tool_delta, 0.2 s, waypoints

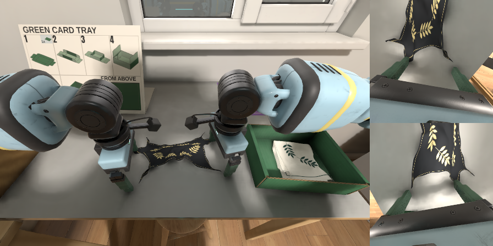R 102 358 222, 2 100 0, -21 0 98, 108. L -148 358 185, 0 100 -1, 14 -1 -99, 108. Base. Head 0 46. Camera 1151, 0 72 70, 100 0 0

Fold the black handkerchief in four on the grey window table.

R499517507503500487501 L500511507496498487499 B500500500
